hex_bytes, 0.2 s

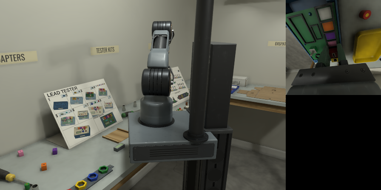R 115 489 1209, 0 100 0, -81 0 58, 23. Base. Camera 540, 0 28 96, 100 1 0

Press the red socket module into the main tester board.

8018017F38017EE7FE997800800800
